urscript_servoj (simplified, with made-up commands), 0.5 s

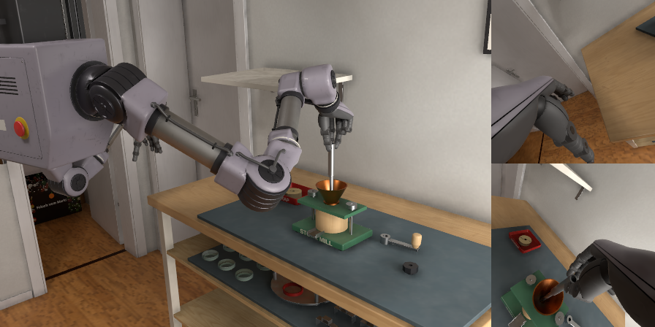R joints 21 53 112 52 -84 14, 532 -460 278, 6 1 -100, 100 7 6, 10, tips 15 34 124, 22 59 125, 5 59 125, -12 43 55, -28 40 50. L joints 21 2 108 2 -92 1, 555 281 150, 0 0 -100, -100 0 0, 96, tips 15 12 123, 26 -105 124, 5 -106 125, -16 -106 122, -40 -102 103. Torso joints 524. Base. Camera -636 -1012 641, 77 55 -30, 57 -82 -5
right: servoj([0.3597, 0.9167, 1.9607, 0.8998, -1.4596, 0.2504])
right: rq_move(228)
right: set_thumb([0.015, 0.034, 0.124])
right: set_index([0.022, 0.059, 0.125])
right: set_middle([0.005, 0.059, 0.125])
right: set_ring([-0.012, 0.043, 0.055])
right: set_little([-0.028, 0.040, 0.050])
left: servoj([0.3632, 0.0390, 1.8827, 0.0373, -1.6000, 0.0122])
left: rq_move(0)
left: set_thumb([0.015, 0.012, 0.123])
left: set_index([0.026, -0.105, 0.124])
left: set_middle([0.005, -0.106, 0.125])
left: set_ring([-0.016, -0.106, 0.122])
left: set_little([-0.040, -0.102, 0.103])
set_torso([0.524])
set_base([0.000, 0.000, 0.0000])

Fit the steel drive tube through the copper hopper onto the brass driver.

right: servoj([0.2500, 0.8598, 1.9229, 0.8229, -1.3453, 0.2068])
right: rq_move(255)
right: set_thumb([0.016, 0.047, 0.120])
right: set_index([0.021, 0.052, 0.123])
right: set_middle([0.005, 0.054, 0.123])
right: set_ring([-0.012, 0.043, 0.056])
right: set_little([-0.028, 0.041, 0.050])
set_base([0.000, 0.000, -0.0004])
